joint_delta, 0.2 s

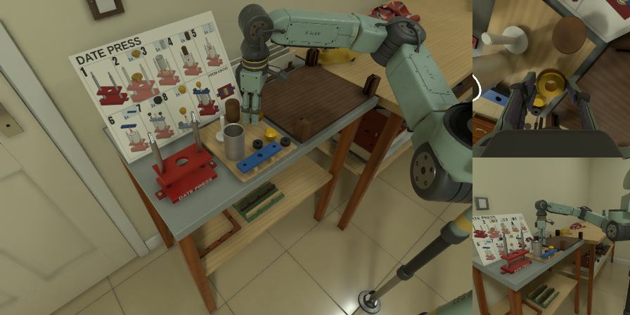R joints 58 100 -76 105 -76 100 -150, 698 -34 74, 0 0 -100, 33 -94 0, 55. Torso joints 607. Base. Camera 331 482 575, 44 -51 -74, -78 -62 -4

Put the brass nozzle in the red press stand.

R449536527444531530490490 B500500500
